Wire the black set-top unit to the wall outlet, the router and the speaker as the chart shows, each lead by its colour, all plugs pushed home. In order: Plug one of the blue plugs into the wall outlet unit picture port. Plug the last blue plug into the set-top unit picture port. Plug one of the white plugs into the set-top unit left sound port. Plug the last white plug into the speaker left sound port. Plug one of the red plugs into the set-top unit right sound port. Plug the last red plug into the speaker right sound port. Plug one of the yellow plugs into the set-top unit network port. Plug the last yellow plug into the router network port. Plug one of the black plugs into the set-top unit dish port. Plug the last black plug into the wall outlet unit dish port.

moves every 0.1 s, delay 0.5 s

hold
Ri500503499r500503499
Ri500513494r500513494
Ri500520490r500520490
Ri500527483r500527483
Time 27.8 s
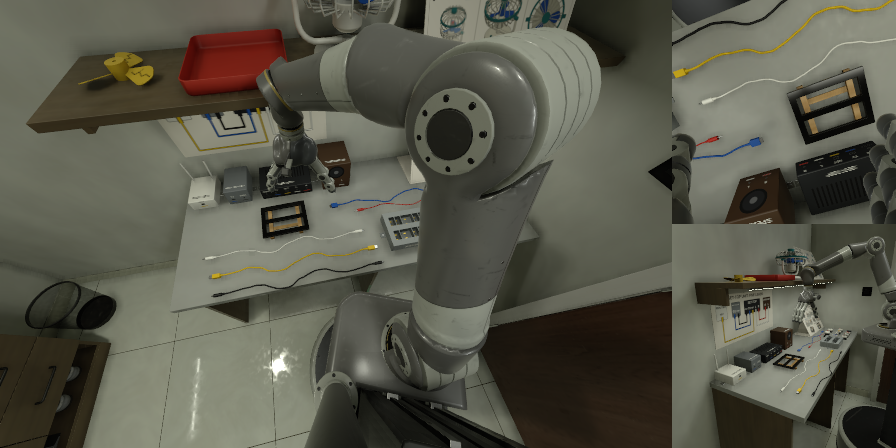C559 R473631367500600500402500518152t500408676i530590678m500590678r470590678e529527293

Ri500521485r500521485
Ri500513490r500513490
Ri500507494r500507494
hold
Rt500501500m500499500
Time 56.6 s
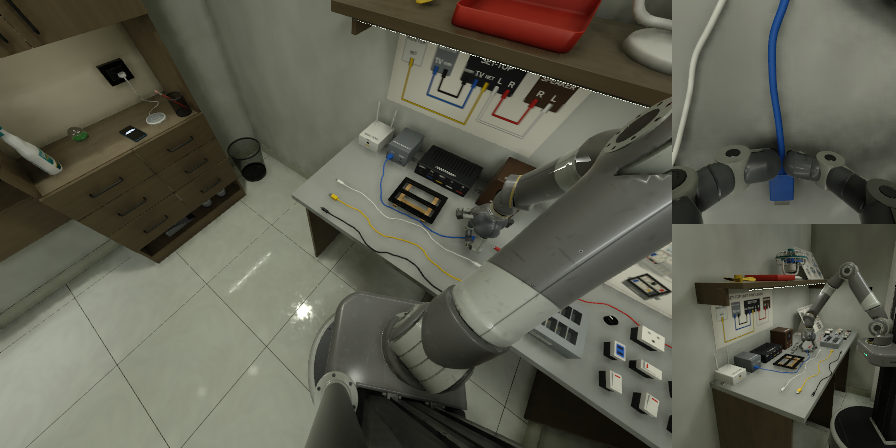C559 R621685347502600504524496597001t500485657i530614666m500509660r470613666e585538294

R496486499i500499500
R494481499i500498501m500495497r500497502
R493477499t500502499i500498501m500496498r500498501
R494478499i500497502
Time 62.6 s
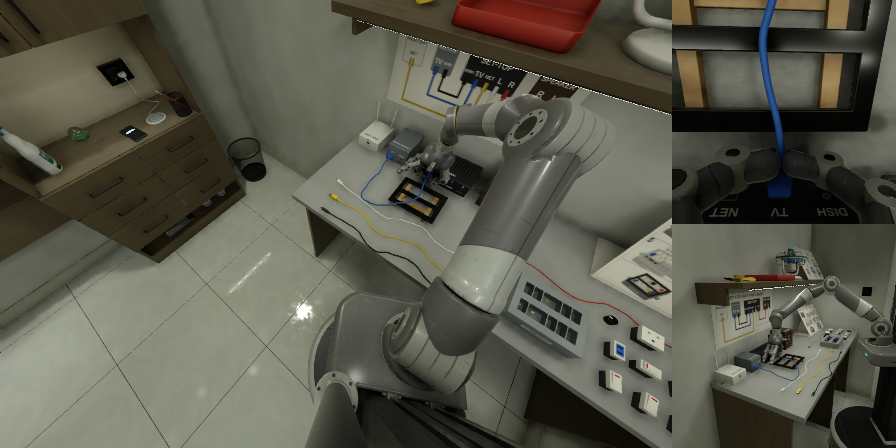C559 R593677412497600504422495562001t500485658i530608670m500509661r470607670e584559324

R502499502
R500500499t500504498i500501499r500501499
R499500499t500502499i500505496m500498498r500505496
R500499500500499500500t500498499i500512491m500505499r500512491
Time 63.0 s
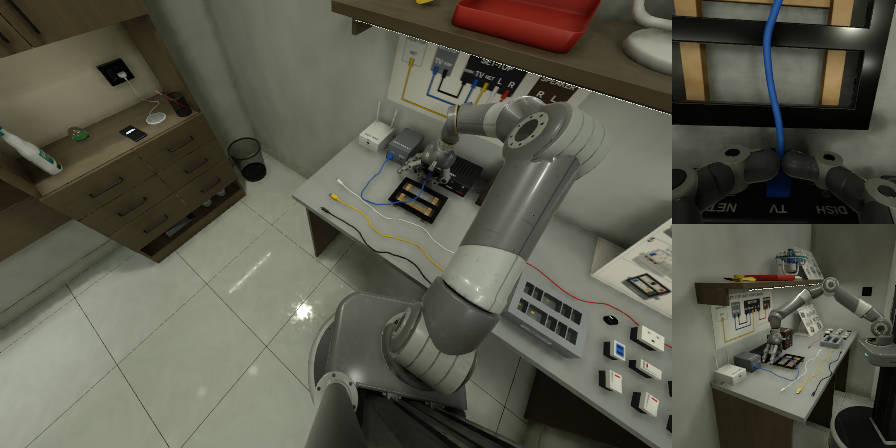C559 R593677412497600502421496561001t500485658i530608670m500508661r470607670e585561325

R500499500t500495500i500515489m500509499r500515489
Rt500494500i500512491m500510500r500513490
Rt500495500
Rm500503500
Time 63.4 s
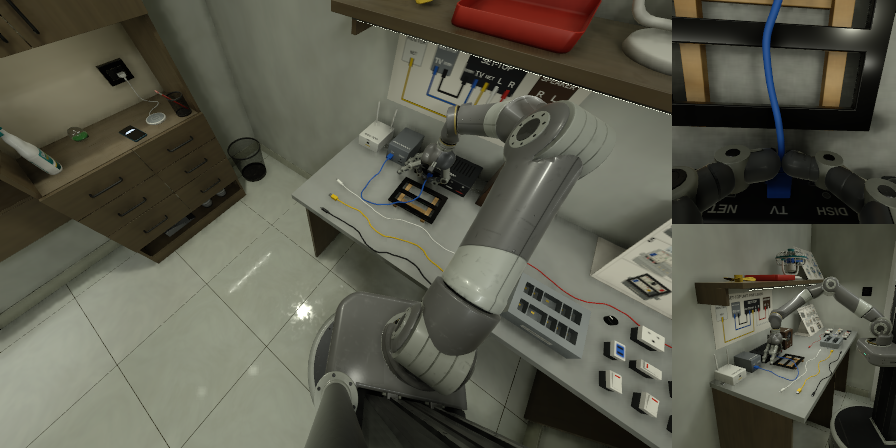C559 R593677412497600503421496561001t500485658i530609669m500509661r470608669e585560324

Rt500499500
R499498499
R497491497500498500500t500501500
R495482494500496500500t500498500m500503500
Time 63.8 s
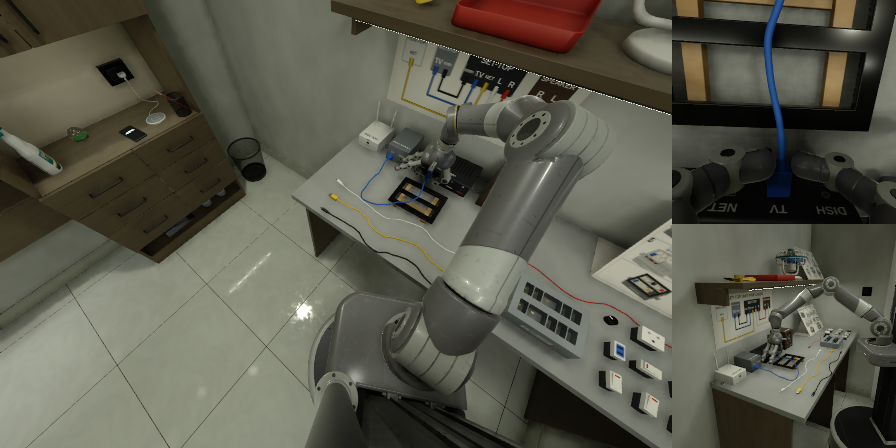C559 R593677412497600503420496560015t500480658i530624657m500518660r470624657e585560324

R488475487500491500500
R479474482500485500500
R463480486499480500500
R450488494499477500500
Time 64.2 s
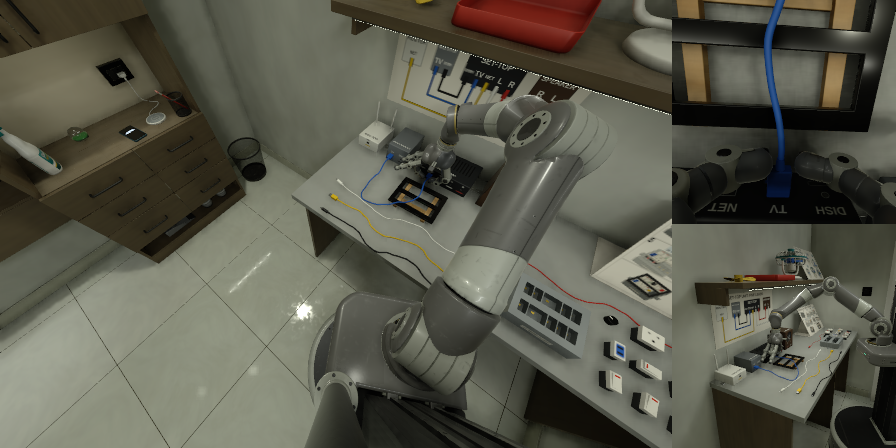C559 R592674411497600503419496558017t500479658i530625657m500519660r470625657e584559323

R442495501499476500500
R440498502499476500500
R441500503499476500500
R441500504500476500500
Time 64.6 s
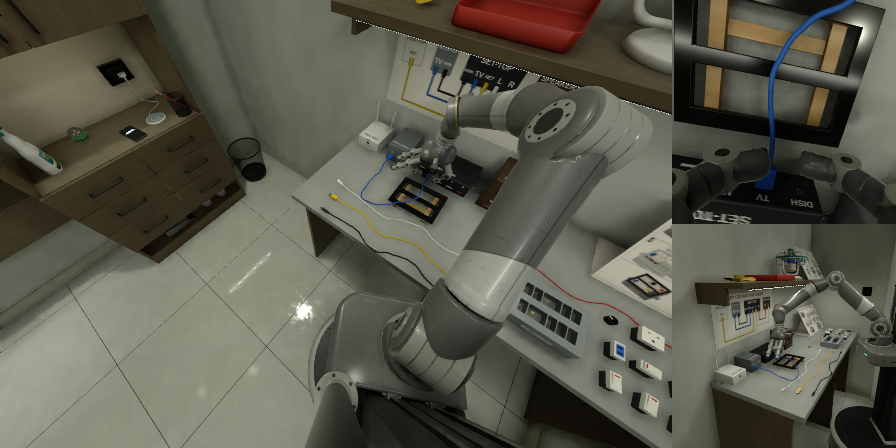C559 R579664405496600502407496536022t500477658i530625657m500522660r470625657e581550316

R441501504500475500500
R441503504500475500500
R441507505500475500500
R443509504500475500500
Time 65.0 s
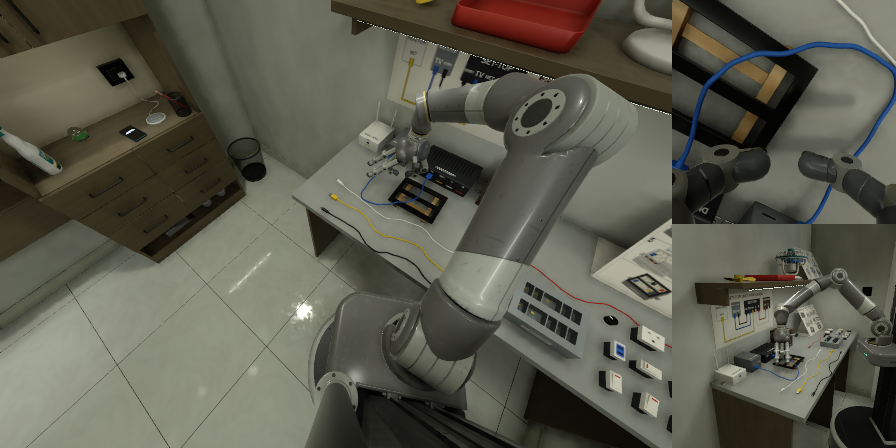C559 R553663406497600500400497499022t500477658i530625657m500522660r470625657e573548319

R449509504500476500500
R456508503500480500500
R467507503500485500500e489512512
R476505502501489501500
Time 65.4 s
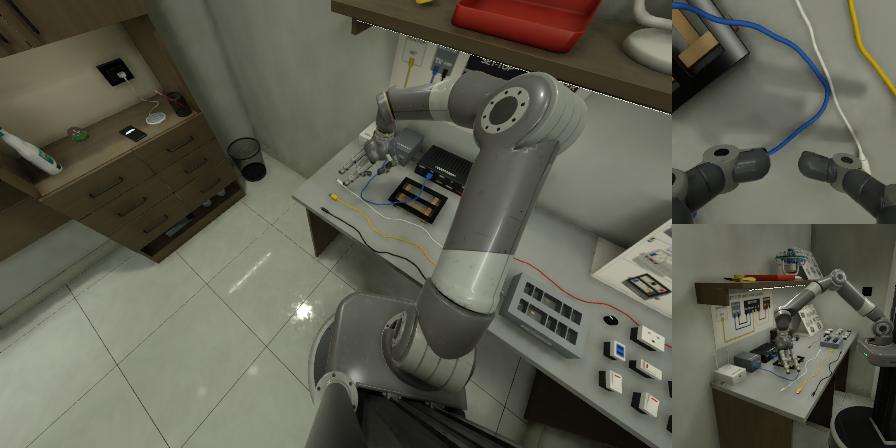C559 R530665408497600499406497465022t500477658i530625657m500522660r470625657e564552326

R488502501501494501500
R497500500
hold
hold
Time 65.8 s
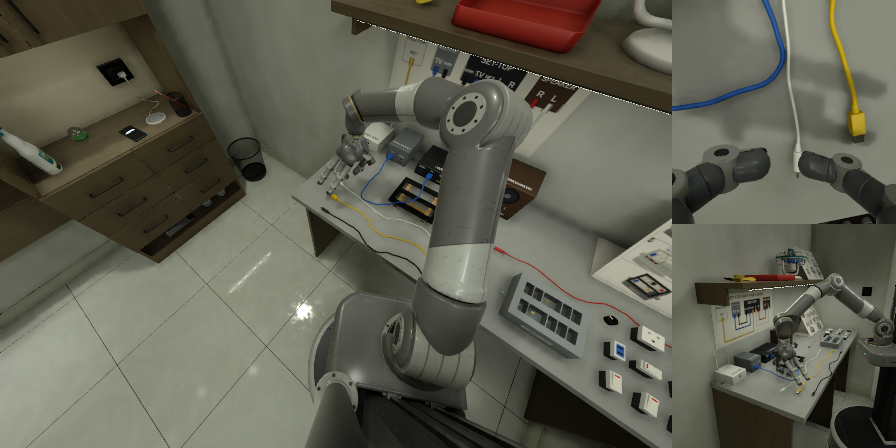C559 R510669409498600498423497436022t500477658i530625657m500522660r470625657e556558333

R499508501500501500500
R498516501499502500500
R498522501499503500500
R499522501
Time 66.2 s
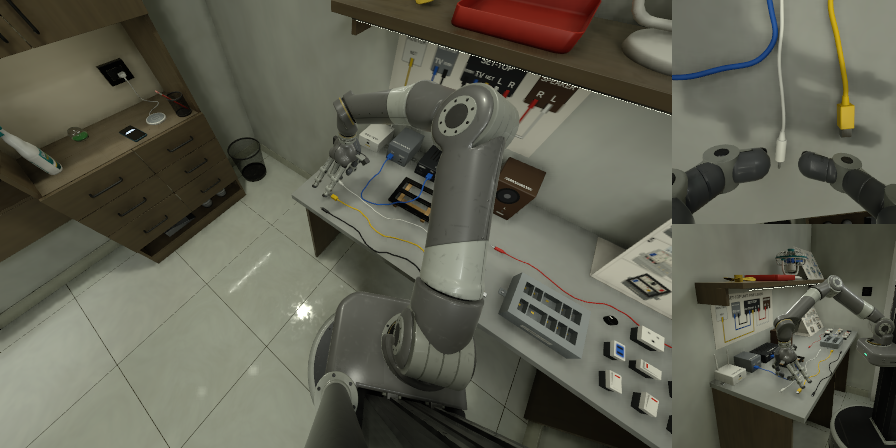C559 R507670409498600498425497434022t500477658i530625657m500522660r470625657e555559334

R500519500500501501500
R500516500
R500512500
R500509500
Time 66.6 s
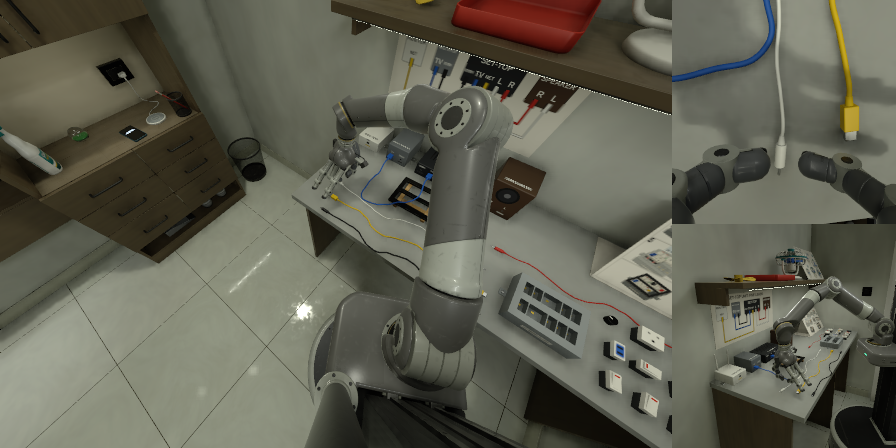C559 R507676410498600497423497436022t500477658i530625657m500522660r470625657e555562336

hold
hold
hold
Rt500506500m500495500
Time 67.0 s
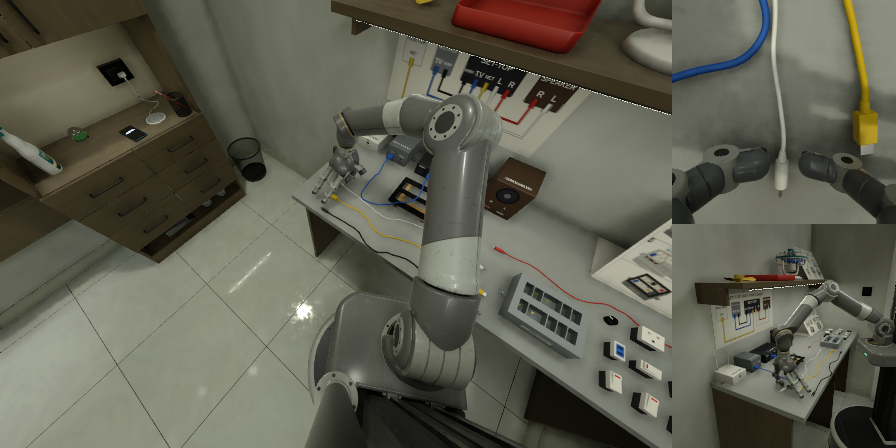C559 R507683410497600497423496437022t500477658i530625657m500522660r470625657e555566339

R500500500
Rm500495500
Rt500503500m500495500
Rt500503500m500495500
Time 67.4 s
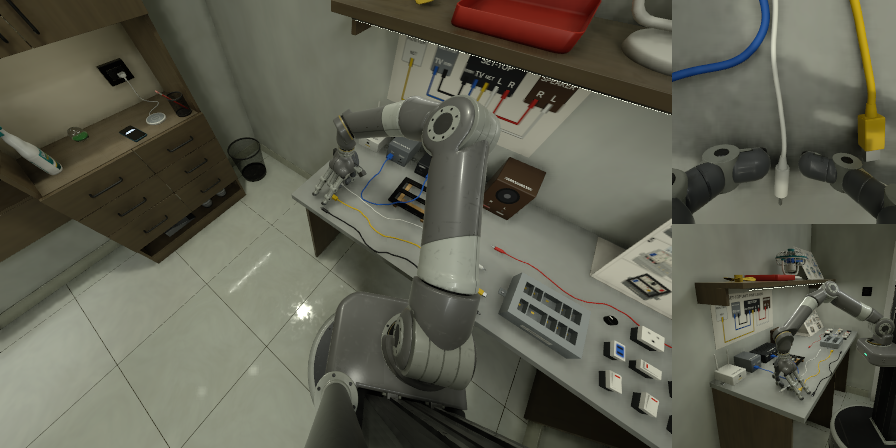C559 R507684410497600497423496437021t500477658i530625657m500522660r470625657e555566339

Rt500503500m500495500
Rt500504500m500495500
Rt500504500m500495500
Rt500504500m500495500
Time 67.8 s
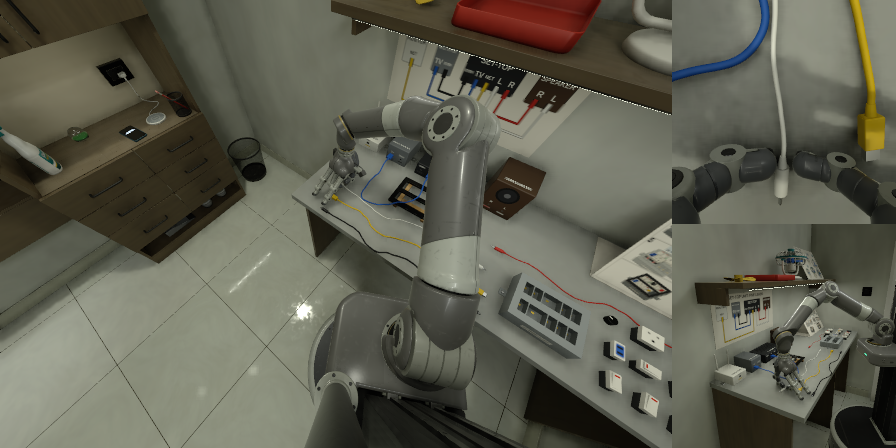C559 R507684410497600497423496437010t500482658i530625657m500516660r470625657e555566339

Rt500504500m500499500
Rt500501498i500499500m500498498r500499501
Rt500502497i500496504m500495496r500493506
Rt500501498i500493506
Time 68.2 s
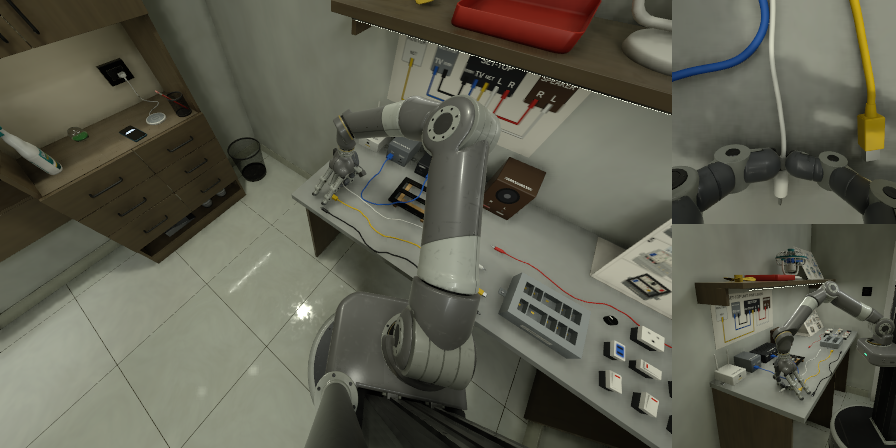C559 R507684410497600497423496437001t500486658i530625657m500510660r470625657e555566339

Rt500503498i500492506m500494497r500492506
Rt500503499i500492506r500492506
Ri500492506m500495498r500492506
Ri500492505r500492505
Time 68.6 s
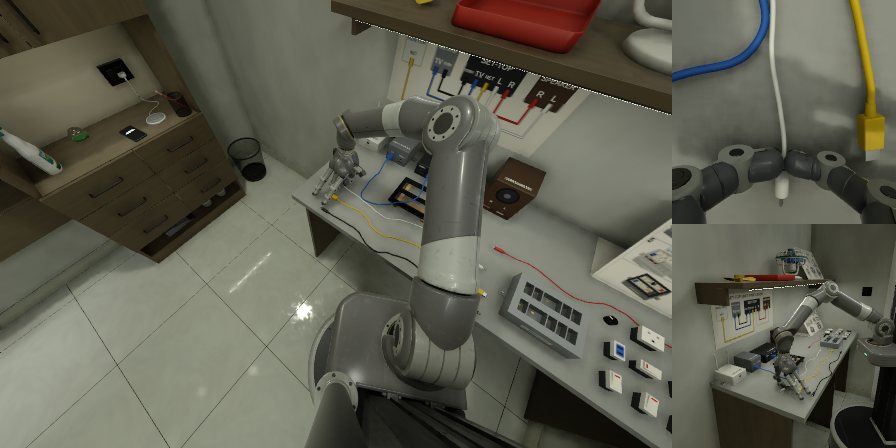C559 R507684410497600497423496437000t500487658i530622659m500509660r470621660e555566339

R500498500i500492505r500492505
R500494500i500494504r500492505
R500491500i500493504r500492505
R500489499
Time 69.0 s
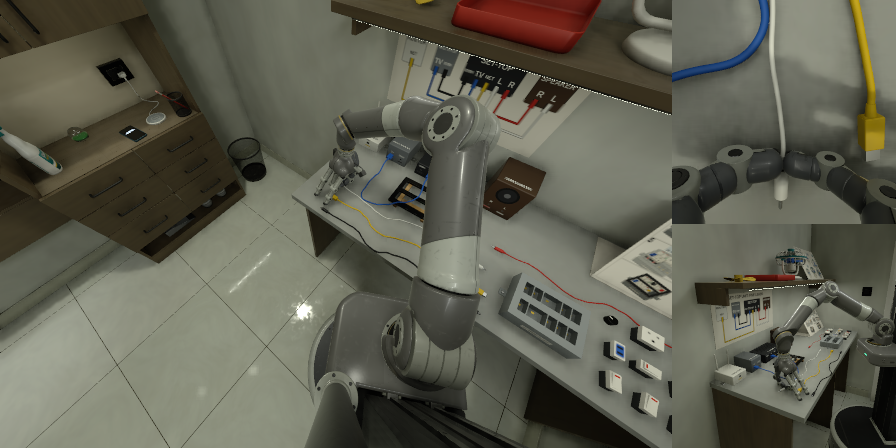C559 R507684410497600497423496437000t500487658i530612667m500509660r470612667e555566339

R500485499
R500478500
R500475501
R500477500
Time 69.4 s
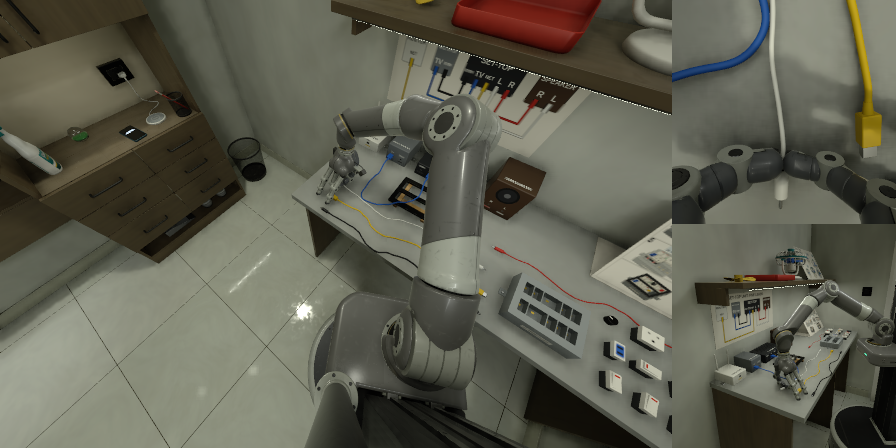C559 R507682410497600497423496437000t500487658i530605672m500509660r470603672e555565338

R500484500i500499501m500495497
hold
R500499500
hold
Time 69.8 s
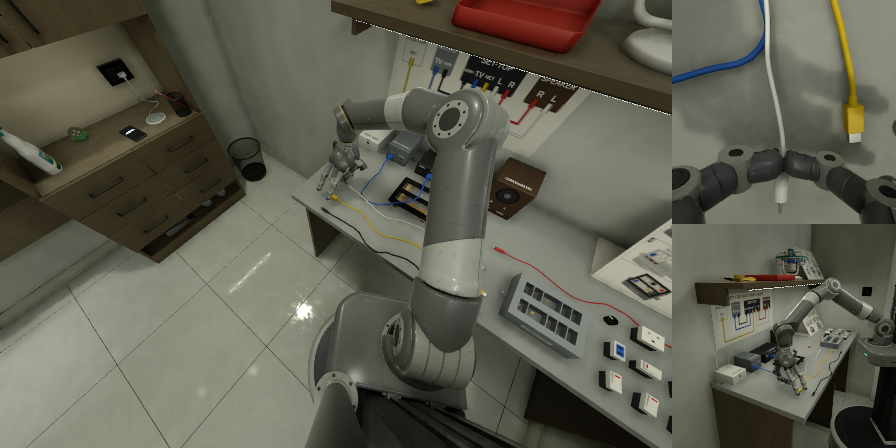C559 R507672410497600498423496437000t500487658i530601673m500509660r470601674e555561336

hold
R508493500501504499500t500502499i500501499r500500499
R517485501501509499500i500502498r500502499
R527477501501514499500i500503498m500496498r500504498
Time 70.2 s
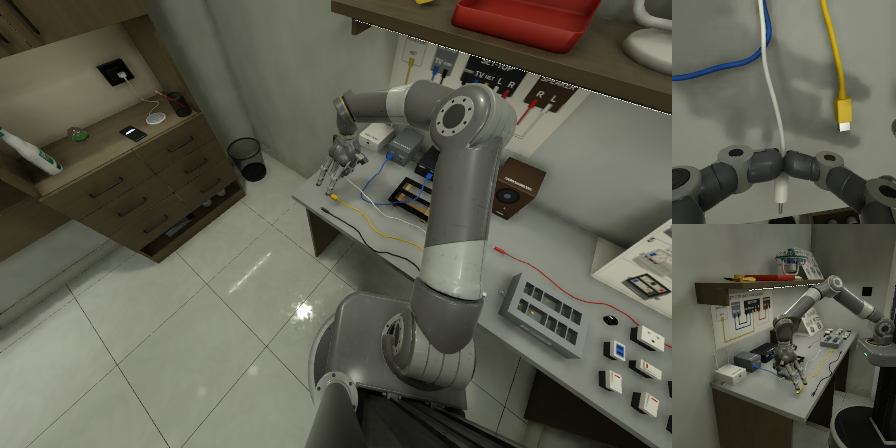C559 R507669410497600497423496437000t500487658i530601674m500509660r470601674e555559334

R533474500501518499500i500504498r500504498
R539473497500521499500i500504498r500504498
R545475493500522499500t500501499i500504498r500504498
R548480488500523499500i500503498r500503498e515482476
R547485484500523499500i500503498r500502498e515483475
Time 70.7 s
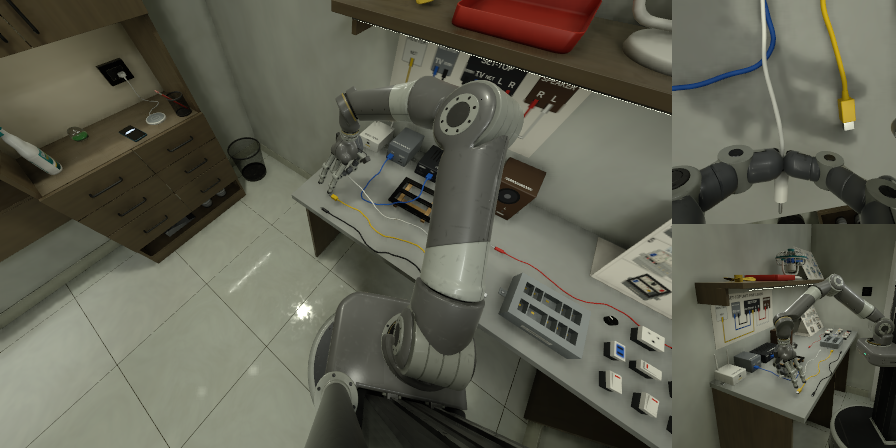C559 R512664410498600499417497444000t500487658i530601673m500509660r470602673e557554330

R548491480500523499500
R549497476499523499500i500502499m500497498r500502499
R550500473499523500500r500502499
R550501473500523500500i500501499
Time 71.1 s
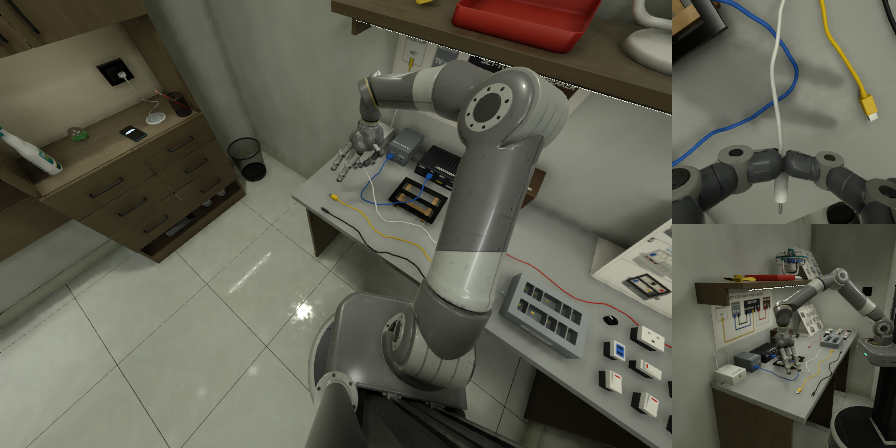C559 R530653408499600501403499474000t500487658i530606671m500509660r470607670e562546320

R551502474499523500500
R552505476499523501500
R554512483500521502500
R555519490500517504500
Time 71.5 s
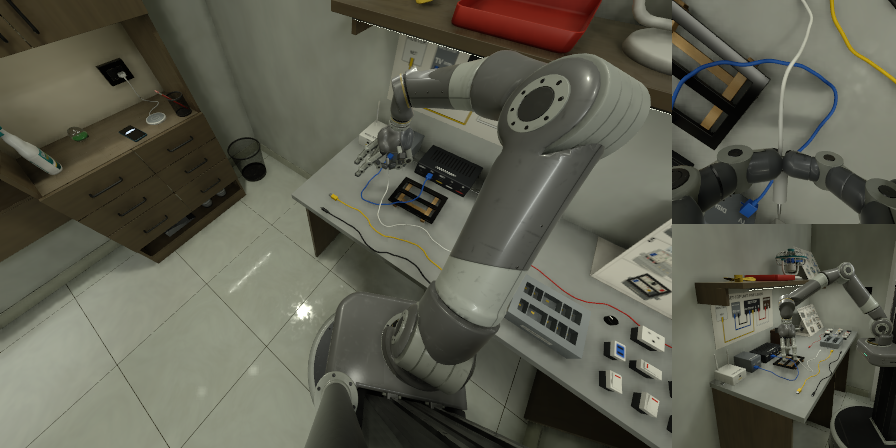C559 R552650399500600501401500510000t500487658i530609669m500508660r470609669e568538308

R553526498500513506500
R549530504501509506500
R539528506501506505500
R530526507501505503500
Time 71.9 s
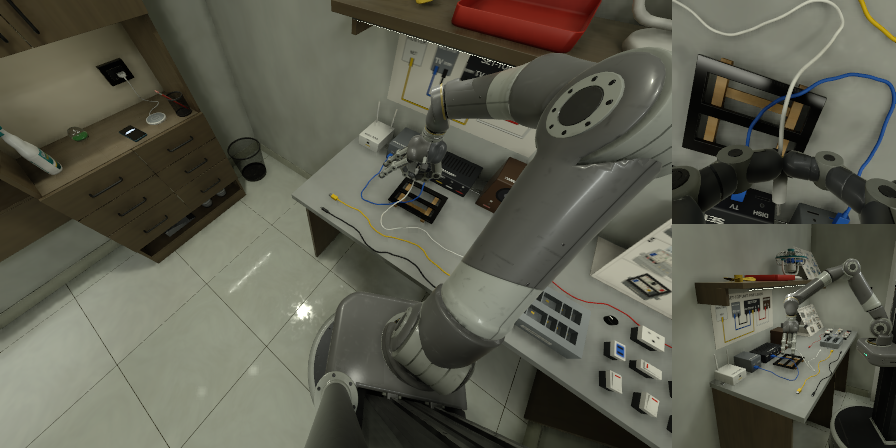C559 R578653387499600501412498548000t500487658i530610668m500508660r470610668e572535300

R520525508501503502500
R513524508
R509521508501500500500
R506518507
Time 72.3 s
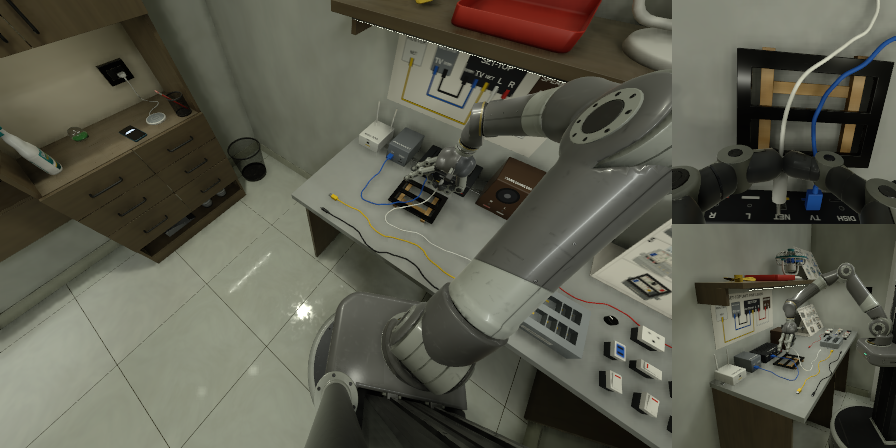C559 R597663387491600502421491560000t500487658i530610668m500508660r470610668e586544304

R503511504
hold
hold
R500500500
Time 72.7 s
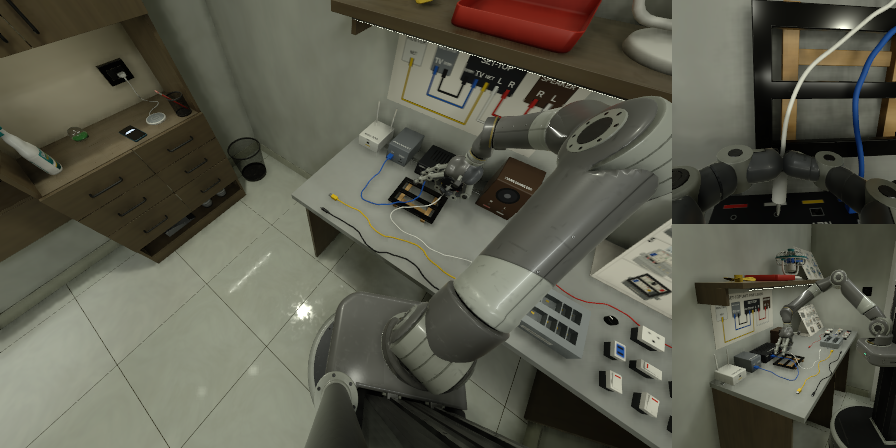C559 R605675391487599503423488563000t500487658i530610668m500508660r470610668e593552309

hold
R501500501
R502500503499499501500
R503500505498498502500
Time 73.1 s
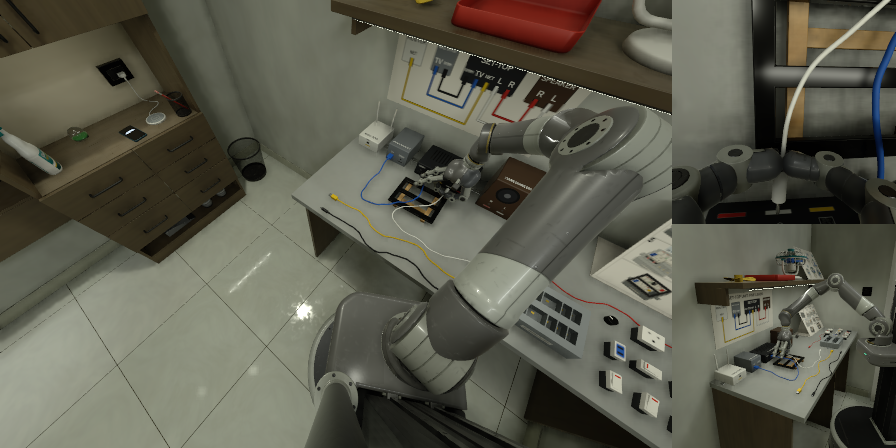C559 R606678392488599504423488563000t500487658i530610668m500508660r470610668e594554311

R504501506497498503500
R503501505
R503501504
R502500503
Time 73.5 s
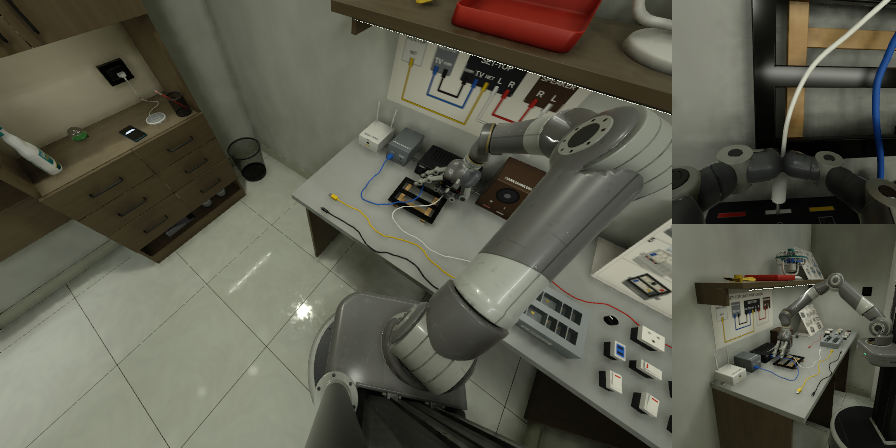C559 R607678393487599503423488562000t500487658i530610668m500508660r470610668e594555312

R502500503
R503499503
R503497502
R503496501
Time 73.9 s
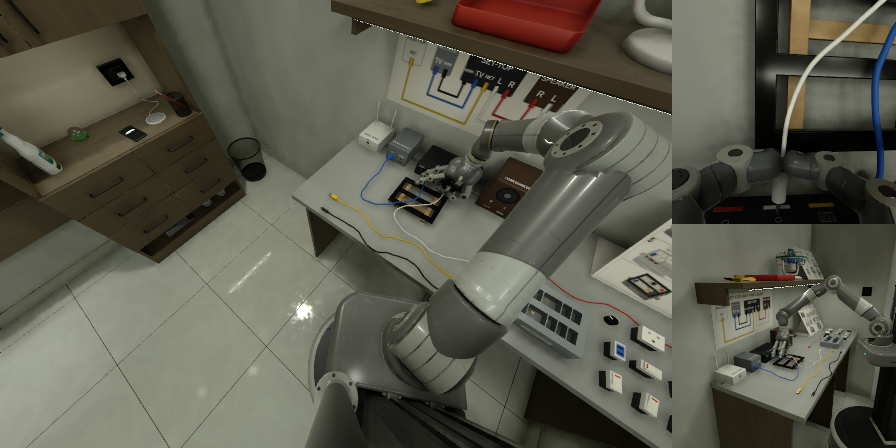C559 R608679395484599500422488561000t500487658i530610668m500508660r470610668e596559314

R503495502
R502496502
R502497502500499500500
hold
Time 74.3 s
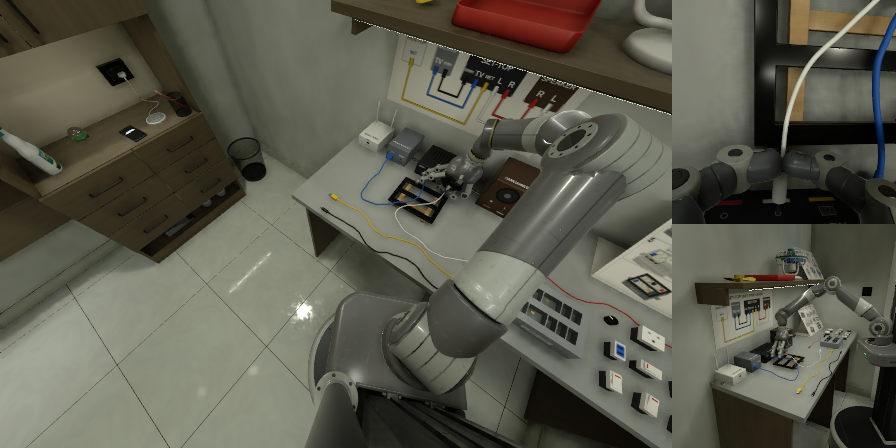C559 R609678396484599500422488561000t500487658i530610668m500509660r470610668e596559315

R501499501500500500500
hold
R501499501501500499500
R502499502
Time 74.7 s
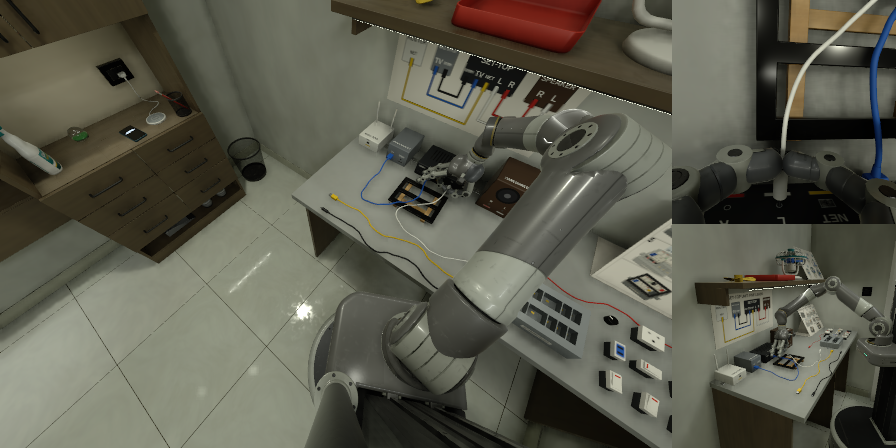C559 R610677396484599500422488561000t500486658i530610668m500509660r470610668e596559315

R503499503502499498500
R503499504503499498500
R503499503503499498500
R503499503503499498500
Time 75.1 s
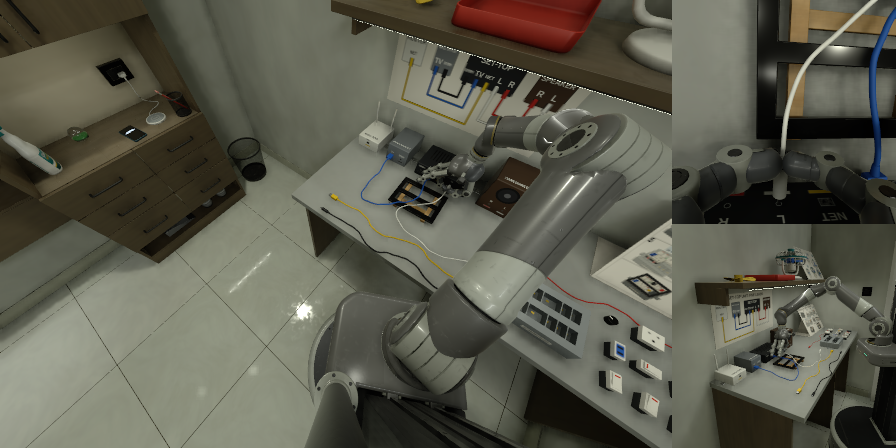C559 R610677396484599500422488561000t500486658i530610668m500509660r470610668e596559314

R503499504503500498500
R504498504503500498500
R505497505503499498500
R505498506503499498500
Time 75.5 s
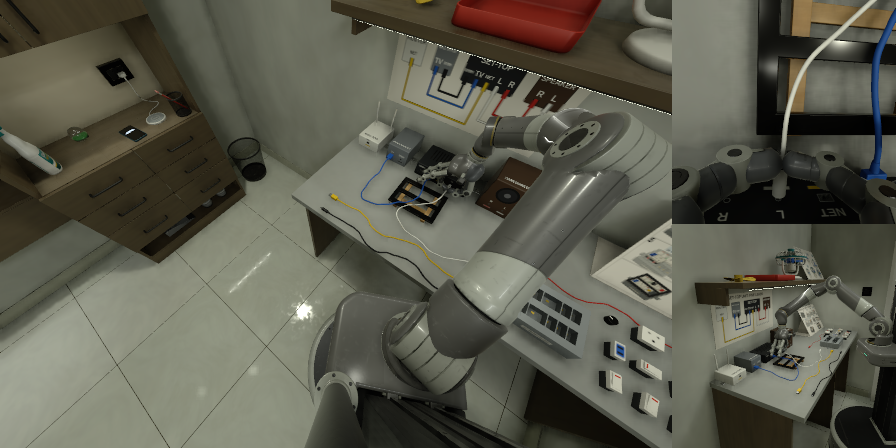C559 R610677397487599503421488559000t500486658i530610668m500509660r470610668e595558314

R505498506503499497500
R505498505503499497500
R504497505503499498500
R505497506503499498500
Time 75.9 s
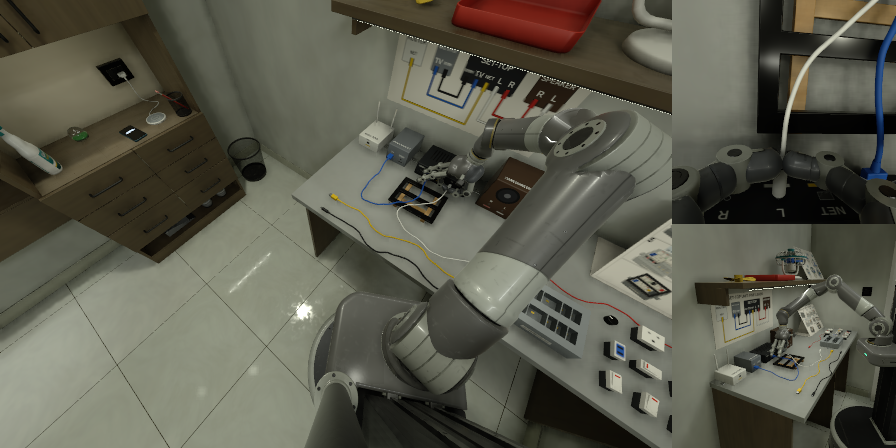C559 R611677398489599506420487558000t500486658i530610668m500509660r470610668e595556313

R506497506503499498500
hold
hold
R503498503
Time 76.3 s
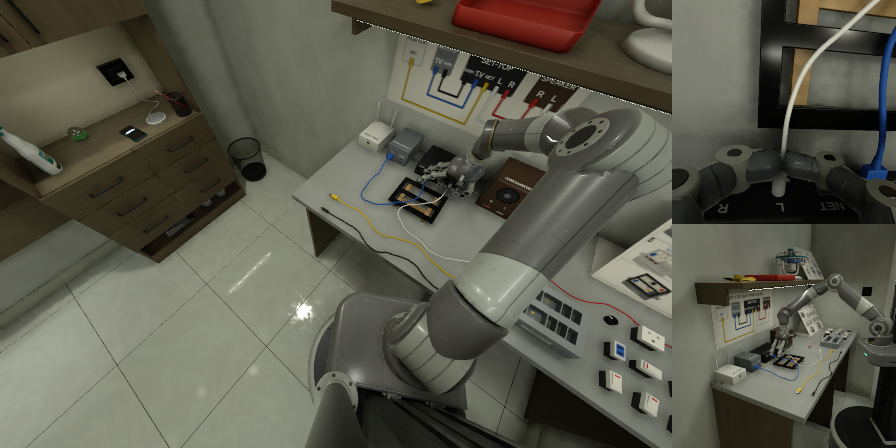C559 R611677398491599509419488557000t500486658i530610668m500509660r470610668e595555312

R500500499t500502499m500498499
R499500499t500501500m500499500
Rt500499500m500501500e503501498
Rt500498500m500502500
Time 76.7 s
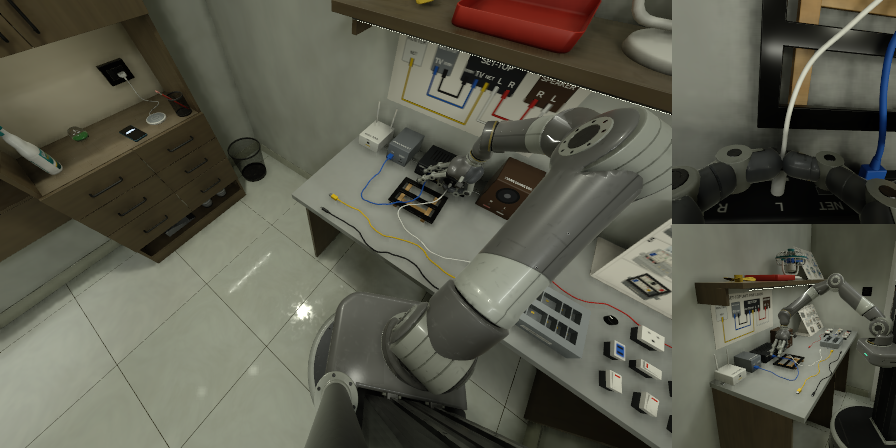C559 R611677398492599511419488557000t500486658i530610668m500509660r470610668e594555311

Rt500496500m500504500
Rt500495500m500505500
Rt500495500i500507495m500508500r500507495
Ri500511492m500506500r500510492
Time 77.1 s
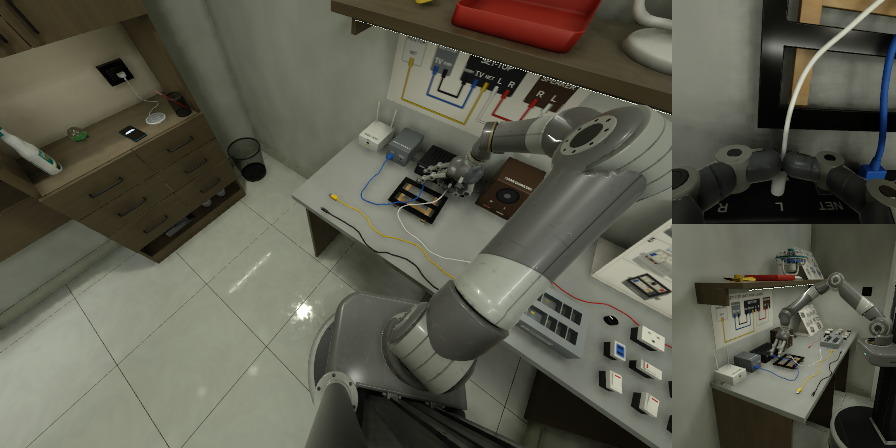C559 R611677398493599512418488556000t500486659i530610668m500509660r470610668e594554310

Rt500498499i500511492r500511492
Ri500508494r500508494
R500498499i500505496r500504496
R498491497500502500500r500502498
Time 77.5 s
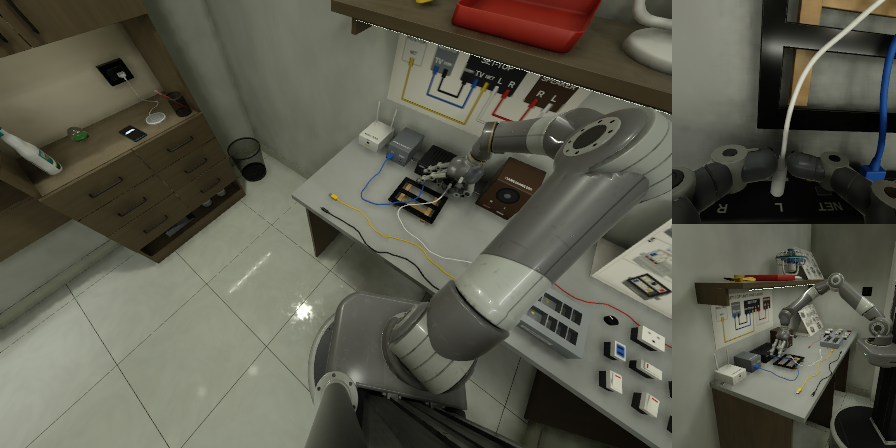C559 R611677398493599512418488556010t500481659i530611667m500515660r470612667e595554310

R496483495500504500500t500497500m500503500r500502498
R491477488499510500500r500505496
R487476480499516500500
R487479470498521499500r500502498
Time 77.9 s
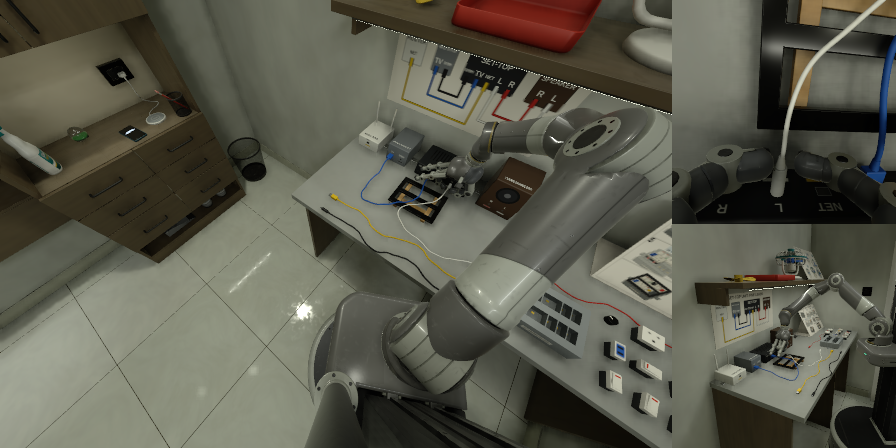C559 R611677398493599512418488556016t500479658i530623658m500518660r470623658e595554310

R490485460498524500500
R496492453498525501500
R501497449497525501500
R504499447497525501500
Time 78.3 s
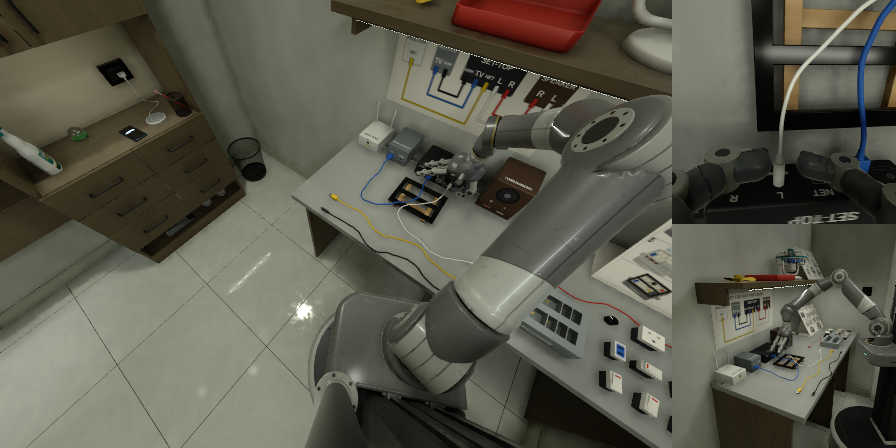C559 R606667391496599512431488571021t500477658i530624657m500521660r470625657e588545304

R507500446497525501500
R509501446497525501500
R511503446497525501500
R514506447498525501500
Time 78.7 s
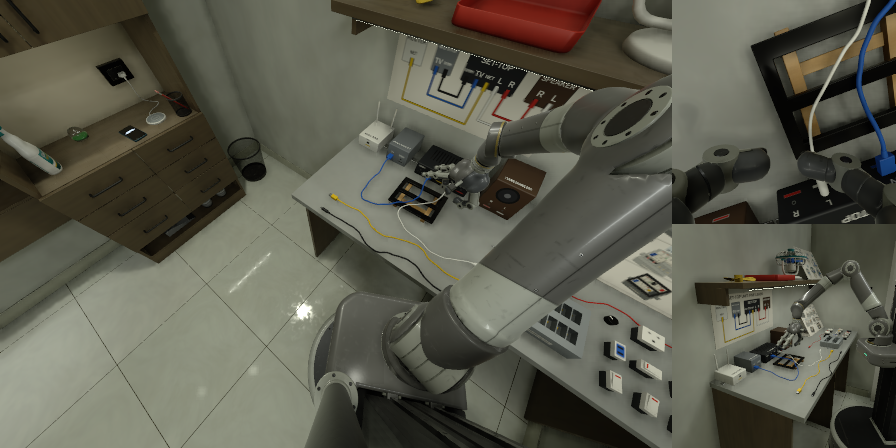C559 R605663369500599510463490592021t500477657i530624657m500521660r470625657e578533293

R515508450498525501500
R515509456498522501500
R514509463498519501500
R512507471498515501500
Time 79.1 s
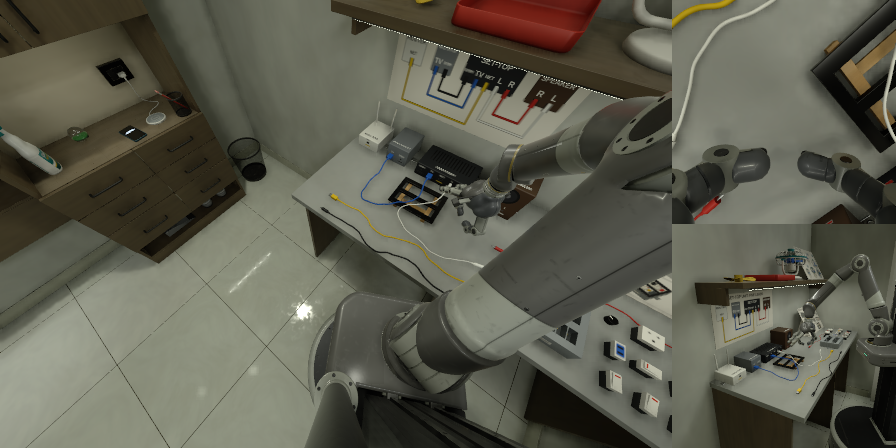C559 R609664348502600507497493600021t500477657i530624657m500521660r470625657e570527282

R508506479499510501500
R504503490499505500500
hold
R500500500
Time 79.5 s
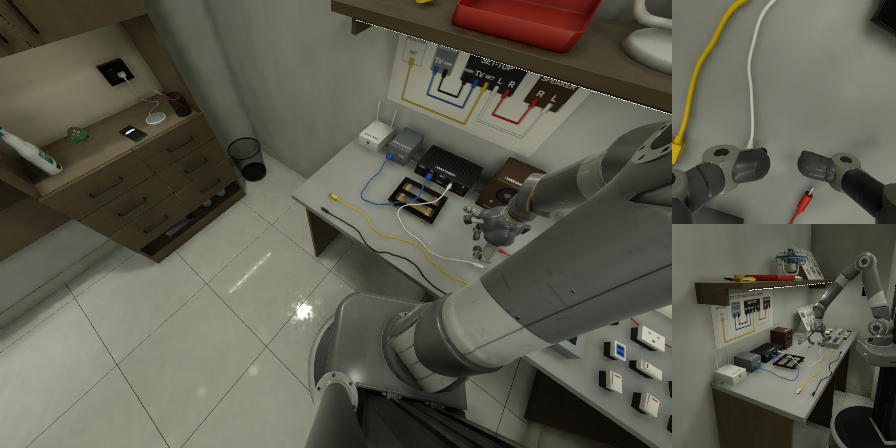C559 R616668327502600505534495594021t500477657i530624657m500521660r470625657e568525277

hold
R500501500
R500508500
R499516499
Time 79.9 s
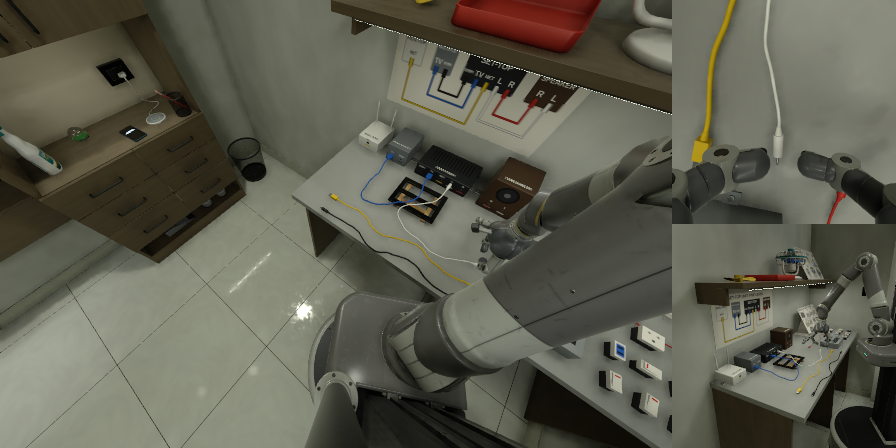C559 R617669323502600504541496591021t500477657i530624657m500521660r470625657e569525276

R499521499500499501500
R499522499
R500519500
R499516500
R499512500
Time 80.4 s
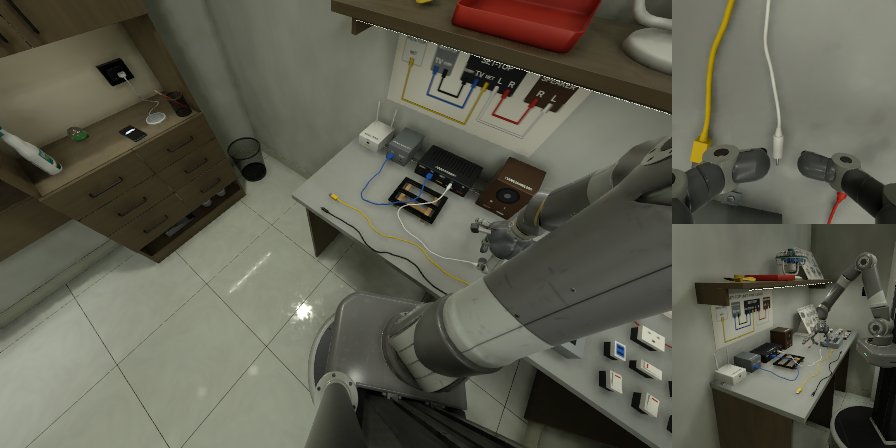C559 R617672322502600503541496591021t500477657i530624657m500521660r470625657e572526278

R500508500
R500504500
hold
hold
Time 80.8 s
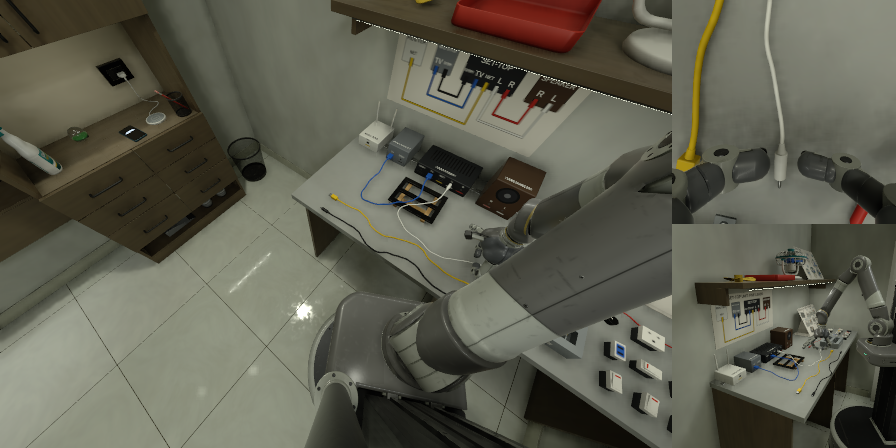C559 R617681322501600503540497592021t500477657i530624657m500521660r470625657e578530282

Rt500504501m500496500
Rt500505501m500495500
Rt500505500m500495500
Rt500504500m500495500
